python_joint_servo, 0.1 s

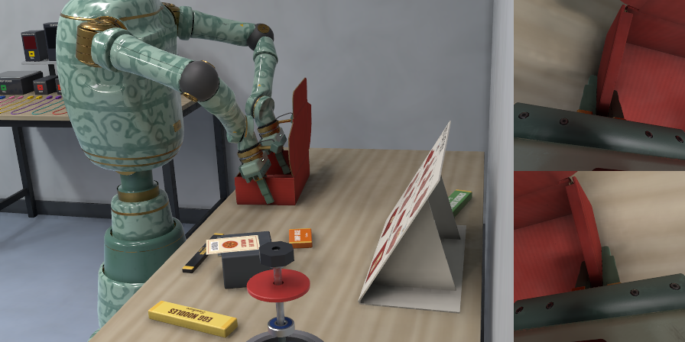R joints 82 23 -125 101 61 -66 -57, 433 -111 21, 33 0 -94, -2 -100 -1, 9. L joints 82 27 -125 103 59 -66 -61, 435 139 22, 34 0 -94, 0 -100 0, 9. Torso joints 376. Base. Camera 830 -1851 686, -23 92 -31, 97 22 -7
right.servo_j([1.436, 0.393, -2.185, 1.761, 1.073, -1.158, -1.003])
right.gripper.move(0.009)
left.servo_j([1.435, 0.473, -2.186, 1.795, 1.033, -1.146, -1.062])
left.gripper.move(0.009)
torso.move(0.376)
base.move(0.000, 0.000, 0.000)

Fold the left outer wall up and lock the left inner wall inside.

right.servo_j([1.404, 0.394, -2.190, 1.754, 0.981, -1.177, -0.938])
right.gripper.move(0.007)
left.servo_j([1.393, 0.459, -2.186, 1.768, 0.950, -1.156, -1.006])
left.gripper.move(0.007)
torso.move(0.375)
